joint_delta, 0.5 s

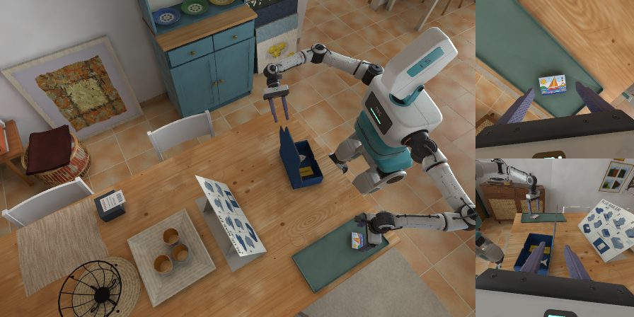R joints 94 46 -91 65 -27 75 -78, 565 -144 276, -1 89 -46, 100 0 -3, 50. L joints 66 94 -76 112 88 -80 -5, 338 479 68, 0 0 -100, -39 -92 0, 108. Torso joints 306. Base. Camera 976 694 1429, -10 -49 -86, -97 22 -1

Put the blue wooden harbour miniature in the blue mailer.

L454483462477470575498496 B500500500
